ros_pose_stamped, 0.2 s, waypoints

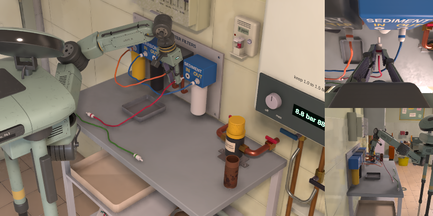R 752 17 213, 28 1 -96, 5 -100 0, 15. Base. Camera -373 -1306 1190, 53 66 -54, 78 -62 0
pose: {position: {x: 0.7524, y: 0.0166, z: 0.2130}, orientation: {x: -0.990, y: -0.023, z: -0.141, w: 0.003}}
gripper: {position: 0.0145}
base: {forward: 0.0000, left: 0.0000, turn_left: 0.000}

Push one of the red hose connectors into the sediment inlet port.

pose: {position: {x: 0.7668, y: 0.0164, z: 0.2140}, orientation: {x: -0.990, y: -0.020, z: -0.140, w: 0.002}}
gripper: {position: 0.0000}
base: {forward: 0.0006, left: 0.0001, turn_left: -0.001}
